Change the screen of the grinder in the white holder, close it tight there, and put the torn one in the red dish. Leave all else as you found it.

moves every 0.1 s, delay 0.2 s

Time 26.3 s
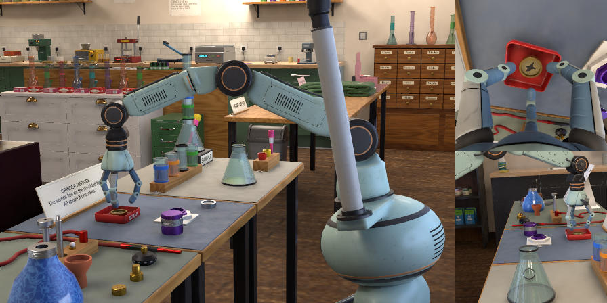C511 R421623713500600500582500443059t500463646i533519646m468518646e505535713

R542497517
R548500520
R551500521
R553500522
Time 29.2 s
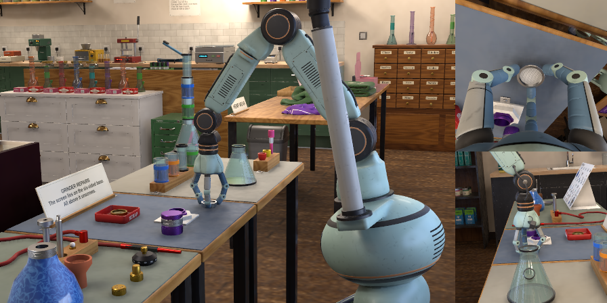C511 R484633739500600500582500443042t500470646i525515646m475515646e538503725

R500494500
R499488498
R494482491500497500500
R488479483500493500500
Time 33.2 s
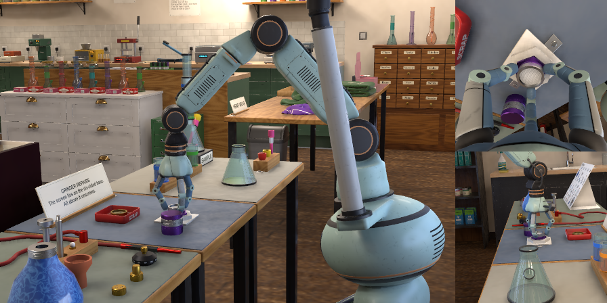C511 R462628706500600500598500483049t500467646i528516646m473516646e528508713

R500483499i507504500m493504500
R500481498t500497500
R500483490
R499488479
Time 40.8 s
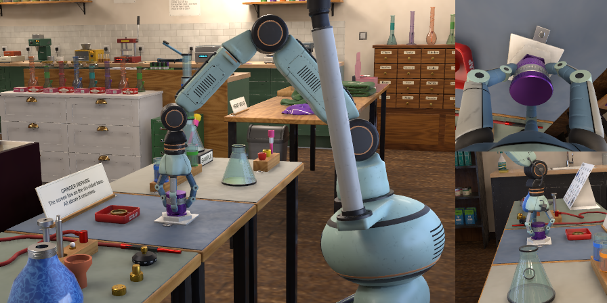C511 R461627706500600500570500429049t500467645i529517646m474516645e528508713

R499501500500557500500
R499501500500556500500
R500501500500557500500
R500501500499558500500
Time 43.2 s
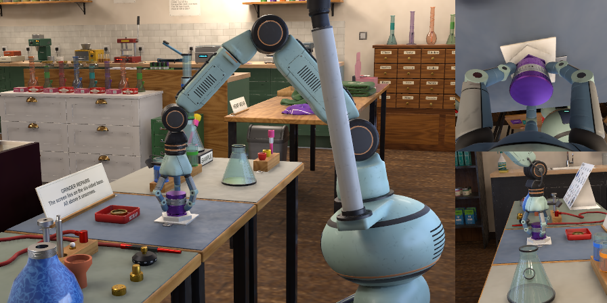C511 R462627706500600500590499544056t500463646i532518646m471517646e528508713

R499500501500460501500i502501500m497502500
R499500501500448500500t500499501m496502501
R499500500500444500500
R499499500500443500500t500498501
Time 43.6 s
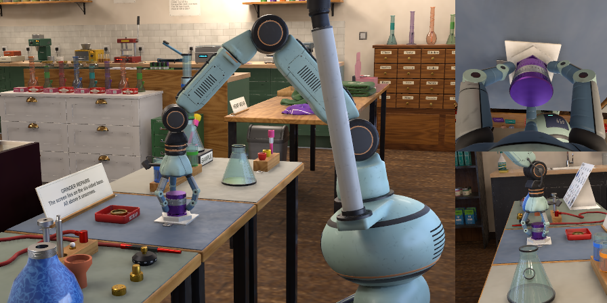C511 R462627706500600500555500583061t500461646i534519646m468519646e528508713

R500499500500442500500
R500500500500441500500m499500500
R500500500500442500500i500501501
R500500500500442500500
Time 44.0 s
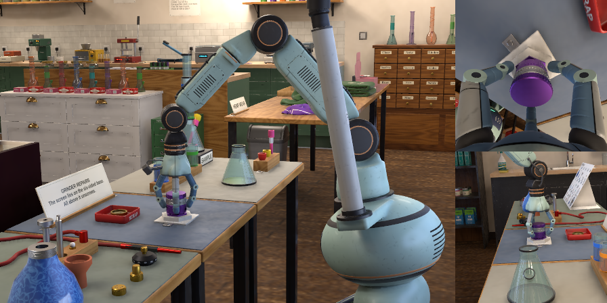C511 R461627706500600500471500596064t500460647i535520646m466520646e528508713

R500500500500442500500
R500500500500442501500
R500500500500442501500
R500500500501442500500
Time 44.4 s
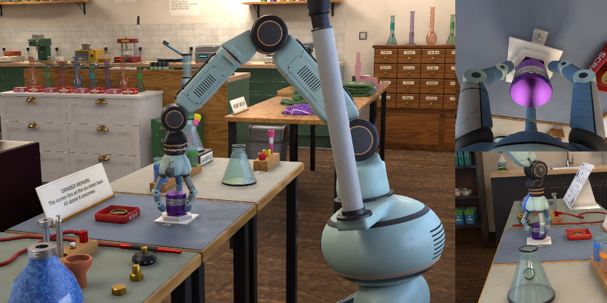C511 R461627706500600500408500539065t500460647i535520647m465520646e528508713

R500500500501442500500
R500500500500442500500
R500499500500442500500
R500499500500444500500t500506500i495497500m505497500
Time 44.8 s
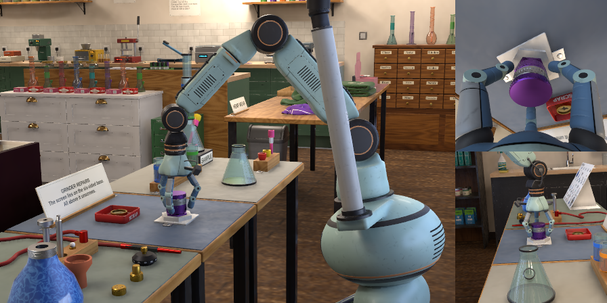C511 R461627706500600500412500453065t500460647i535521647m465520646e528508713

R500500500500455500500t500510500m509495500
R500500500500468500500t500505500i495497500m504498500
R499500500500482500500t500501500i495497500
Rt500508498i491495497m509495497
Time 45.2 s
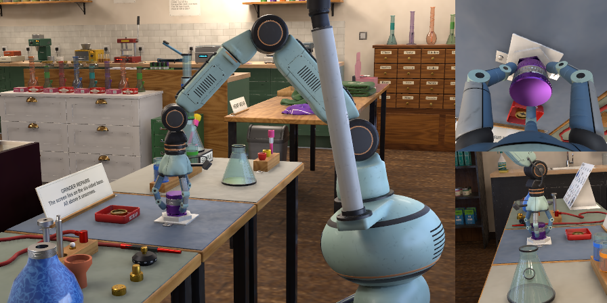C511 R461627706500600500462500408054t500465647i531518647m470517647e528508713

Rt500522492i475486489m525485489
Rt500534484i463478476m538478477
R500500500500502500500t500534483i461478475m539478475
R500500500500512500500t500532485i462479477m537478477
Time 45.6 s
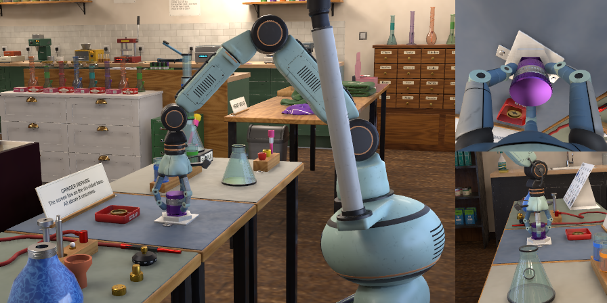C511 R461627706500600500466500406050t500467646i529516646m472516646e528508713

R500500500500525500500i463479477
R500500499500541500500t500531486
R500500499500552500500t500530486i464479478
R500500500500556500500m536479478
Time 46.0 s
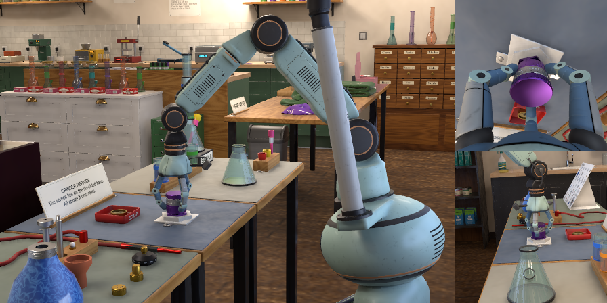C511 R461627706500600500434500425050t500468646i528517646m471516646e528508713

R500500500500558500500
R500500500500558500500
R500500500499558500500
R500500500499558500500
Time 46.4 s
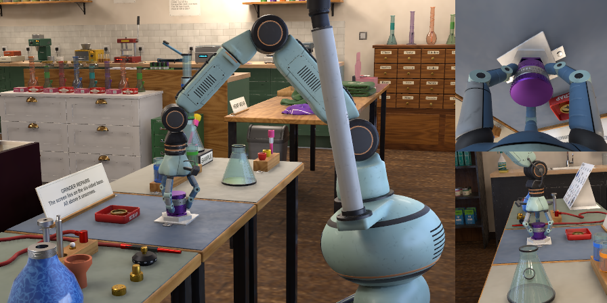C511 R461627706500600501400500502050t500468646i528517646m472516646e528508713

R499500500500558500500
R499500499500558500500
R500500499499558500500
R500500500499559500500
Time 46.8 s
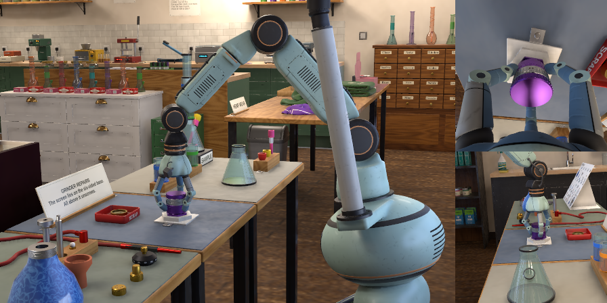C511 R461627706500600501437500578050t500468646i528517646m471516646e528508713

R500500500500559500500
R500500500500557500500
R500500500499557500500t500524490i471483485m529483485
R500500500499558500500t500508498i489494497m511493497
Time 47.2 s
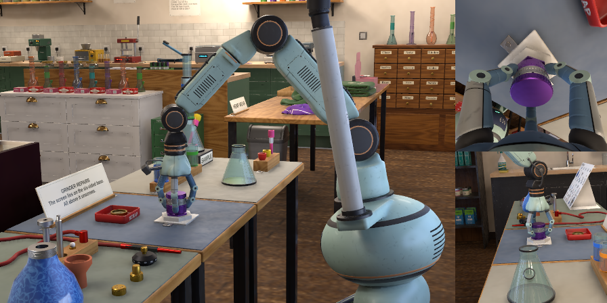C511 R461627706500600500522500598050t500468646i528517646m472516646e528508713

R500500500500557500500t500499500i501500500m499500500
R500500500500545500500t500497500i502501500m497501500
R500500499500530500500t500496500i504502500m496502500
R500500500500506500500t500494500i505503500m495503500
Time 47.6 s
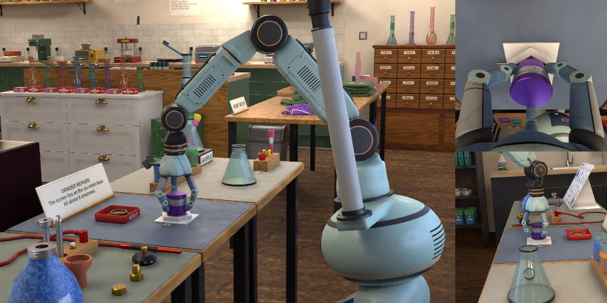C511 R461627706500600500585500552055t500465646i531518647m469518646e528508713

R500500500500481500500i505503500
R500500500500460500500t500497500i502501500
R500500500500448500500
R500500500500444501500
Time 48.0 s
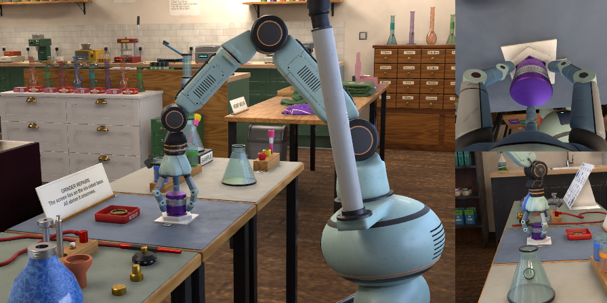C511 R461627706500600500572500569065t500460646i535520646m465520646e528508713

R500500500500443501500
R500500500500443500500
R500500500500443500500
R500500500500442500500
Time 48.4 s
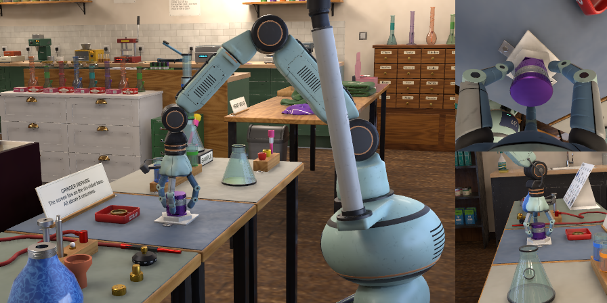C511 R461627706500600500495500600065t500459646i535520646m465520646e528508713

R500500500501443500500
R500500500500442500500
R500500500500443500500
R500500500500443500500
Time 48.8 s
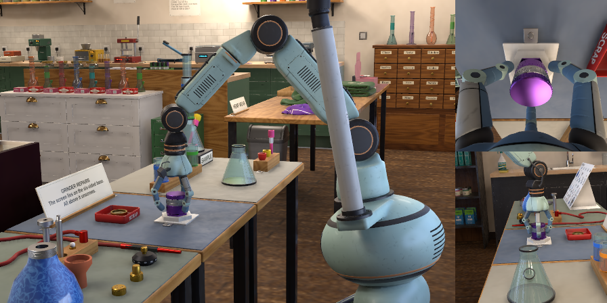C511 R461627706500600500420500560065t500459646i535520646m465520646e528508713

R500500500500442500500
R500500500500443500500
R500500500500442501500
R500500500500443501500
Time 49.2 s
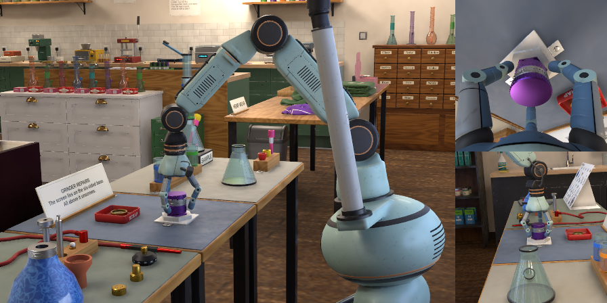C511 R461627706500600500403500477065t500459646i535520646m465520646e528508713

R500500500500444500500
R500500500501442500500
R500500500501444500500t500505500i495497500m505497500
R500500500500454500500t500503500i496498500m504498500
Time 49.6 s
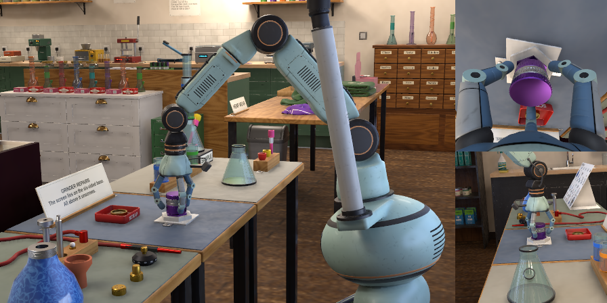C511 R461627706500600500454500411065t500459646i535520646m465520646e528508713

R499500500500469500500t500514497i482490495m518490495
R500500500500495500500t500504500i496498500m504498500
R500500500500518500500t500501500i498499500
R500500500500537500500t500515496i481489493m518490494
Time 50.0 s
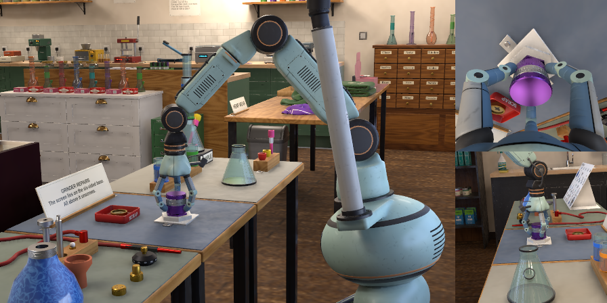C511 R461627706500600500496500400052t500465646i529517646m471517646e528508713

R500500500500550500500t500528488i466480480m534480481
R500500500500555500500t500534483i459476472m540477473
R500500500500554500500i460477473
R500500500499554500500t500533484
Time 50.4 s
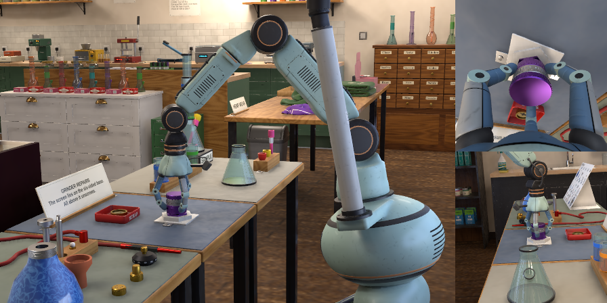C511 R461627706500600500434500425049t500467646i528517646m473516646e528508713

R500500500499554500500t500532485
R500500499500555500500i461475473
R500500499500555499500
R500500499499555500500
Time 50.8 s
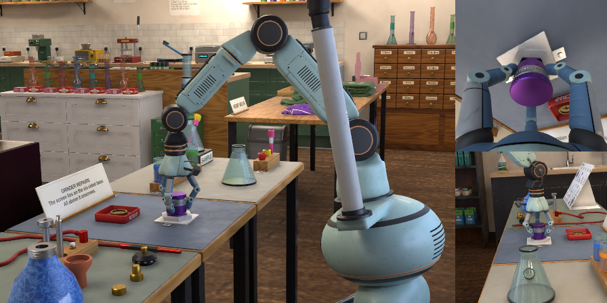C511 R461628706500600500400500497049t500467645i528517646m472516646e528508713

R500500499499555500500
R500500499500555500500
R499500499500555500500
R499500499499554500500
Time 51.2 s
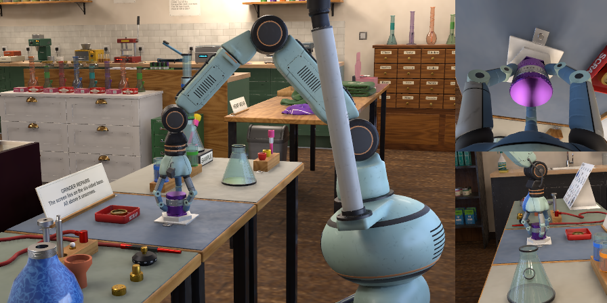C511 R461628706500600501431500572049t500467645i528517646m473516646e528508713

R499500500499552500500
R499500499500543500500
R499500499500533500500
R499499499499526501500
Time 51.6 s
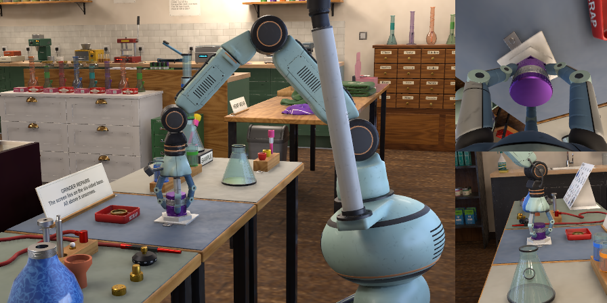C511 R461628706501600500499500600049t500467645i528517646m473517646e528508713

R499499500499524501500
R499500500500524500500
R499500499500523500500
R499499499500523500500i458480473m535473475
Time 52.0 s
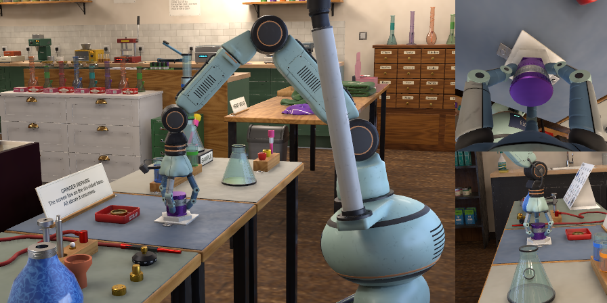C511 R462628706500600500536500593049t500467645i530514646m475520645e528508713

R499499500500522500500i456483473m532469475
R498499500500518501500i454487473m529466475
R500500500500500500500i453490473m527463475
Ri452493474m526461475
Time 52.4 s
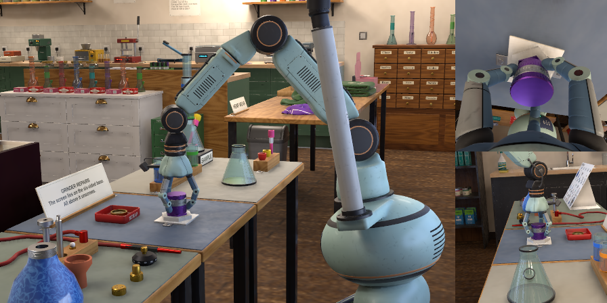C511 R462628706500600500562500579050t500468645i533507645m481526644e528508713

Rm526461475
Ri453493474m527460474
hold
Rt501531486
Rt500515495i474495491m519480490
Rt500499500i500500501m501500500
R501494499t500498500i502501500m498501500
R501486499t500496500i503502500m496501500
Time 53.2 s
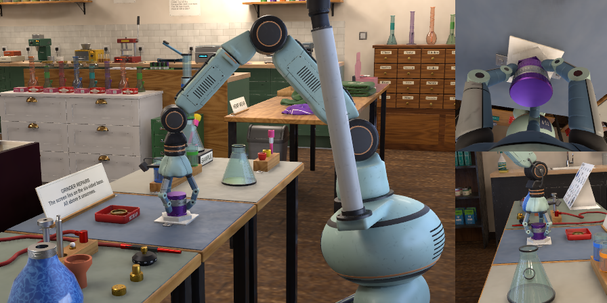C511 R462628706501600500556499583050t500467645i532508645m478524645e528508713

R500476500500501501500t500488500i508509499m486504500
R500469500t500476501i521517500m473511500
R501467500t500468501i527524500m466511501
R500465500t500468501i530524500m465512500
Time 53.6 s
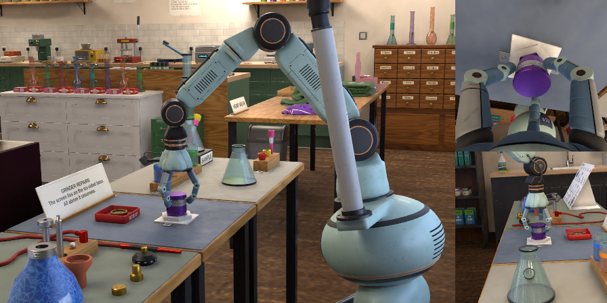C511 R462620706500600500558500582068t500457646i539514646m470528646e533505713

R504465500i519515500m477507500
R511466500i509507499
R518470500t500494499
R524477500t500496499m499500500
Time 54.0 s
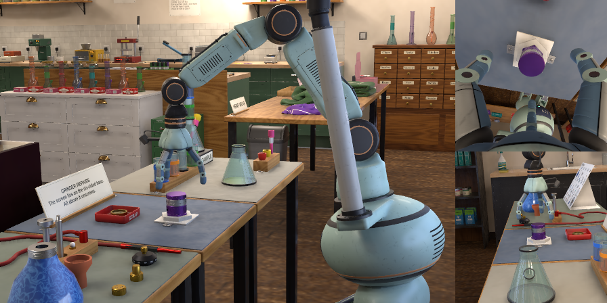C511 R463605706500600500558500582142t500421647i571540647m431541647e541499713

R523486500t500498500
R518495500
R510500500t500501500
R504501500
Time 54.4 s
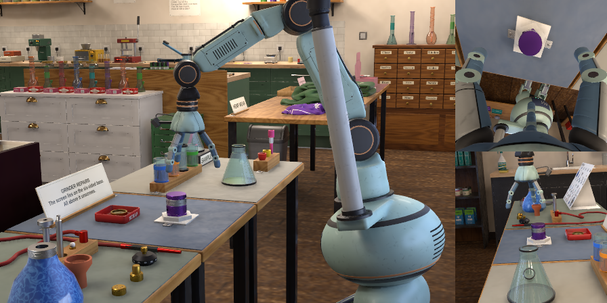C511 R472596706499600500558500582142t500417647i571541646m429541647e551494714

hold
hold
hold
hold
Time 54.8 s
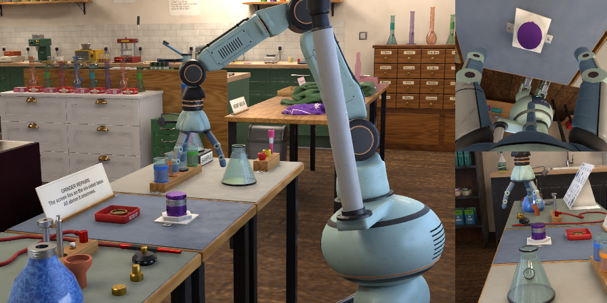C511 R474596706500600500558500582142t500418646i571541646m429541647e552494714

hold
hold
hold
hold
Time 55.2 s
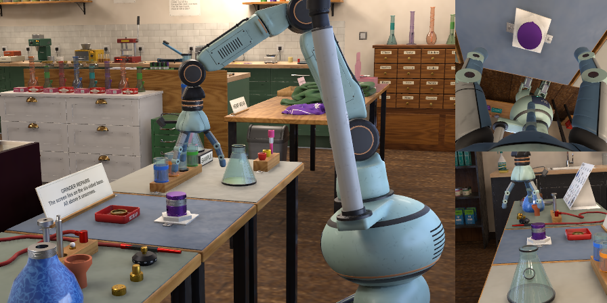C511 R474596706500600500558500582142t500418646i571541646m429541647e552494714

hold
hold
hold
hold
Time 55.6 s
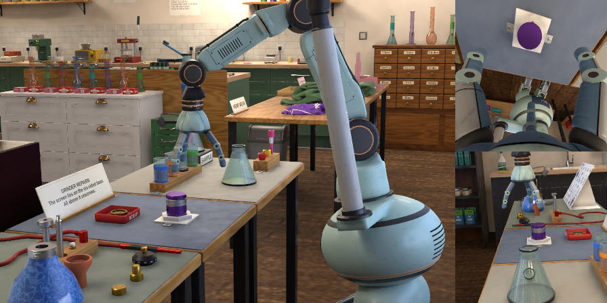C511 R474596706500600500558500582142t500418646i571541646m429541647e552494714

done
